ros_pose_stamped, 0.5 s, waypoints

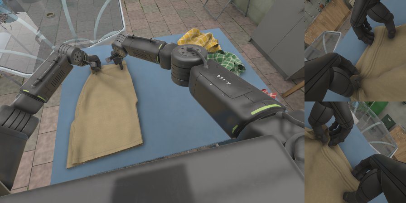R 670 52 805, -4 -2 -100, 91 41 -4, 38, tips 13 13 105, 18 64 106, 3 63 106, -10 62 103, -24 66 92. L 658 165 804, -4 2 -100, -93 36 4, 0, tips 14 -40 98, 17 -51 103, 3 -51 103, -11 -54 102, -23 -55 92. Base. Head -12 60. Camera 119 -13 1331, 49 -10 -87, -21 -98 0
right_pose: {position: {x: 0.6704, y: 0.0520, z: 0.8051}, orientation: {x: -0.545, y: -0.838, z: 0.018, w: 0.010}}
right_gripper: {position: 0.0382}
right_thumb: {thumb_x: 0.0128, thumb_y: 0.0128, thumb_z: 0.1045}
right_index: {index_x: 0.0181, index_y: 0.0643, index_z: 0.1057}
right_middle: {middle_x: 0.0031, middle_y: 0.0628, middle_z: 0.1056}
right_ring: {ring_x: -0.0103, ring_y: 0.0623, ring_z: 0.1026}
right_little: {little_x: -0.0236, little_y: 0.0656, little_z: 0.0920}
left_pose: {position: {x: 0.6576, y: 0.1649, z: 0.8045}, orientation: {x: 0.565, y: -0.825, z: -0.016, w: 0.010}}
left_gripper: {position: 0.0000}
left_thumb: {thumb_x: 0.0144, thumb_y: -0.0400, thumb_z: 0.0977}
left_index: {index_x: 0.0174, index_y: -0.0512, index_z: 0.1034}
left_middle: {middle_x: 0.0031, middle_y: -0.0514, middle_z: 0.1029}
left_ring: {ring_x: -0.0106, ring_y: -0.0535, ring_z: 0.1020}
left_little: {little_x: -0.0233, little_y: -0.0551, little_z: 0.0918}
base: {forward: 0.0000, left: 0.0000, turn_left: 0.000}
head: {pan: -0.208, tilt: 1.049}

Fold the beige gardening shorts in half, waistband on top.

right_pose: {position: {x: 0.6656, y: 0.0498, z: 0.8044}, orientation: {x: -0.545, y: -0.838, z: 0.013, w: 0.007}}
right_gripper: {position: 0.0191}
right_thumb: {thumb_x: 0.0129, thumb_y: 0.0210, thumb_z: 0.1047}
right_index: {index_x: 0.0172, index_y: 0.0516, index_z: 0.1059}
right_middle: {middle_x: 0.0031, middle_y: 0.0514, middle_z: 0.1058}
right_ring: {ring_x: -0.0103, ring_y: 0.0509, ring_z: 0.1017}
right_little: {little_x: -0.0226, little_y: 0.0567, little_z: 0.0920}
left_pose: {position: {x: 0.6544, y: 0.1663, z: 0.8034}, orientation: {x: 0.565, y: -0.825, z: -0.013, w: 0.007}}
left_thumb: {thumb_x: 0.0177, thumb_y: -0.0640, thumb_z: 0.0835}
left_index: {index_x: 0.0166, index_y: -0.0276, index_z: 0.0947}
left_middle: {middle_x: 0.0038, middle_y: -0.0393, middle_z: 0.0997}
left_ring: {ring_x: -0.0107, ring_y: -0.0449, ring_z: 0.1022}
left_little: {little_x: -0.0234, little_y: -0.0463, little_z: 0.0918}
head: {pan: -0.211, tilt: 1.047}
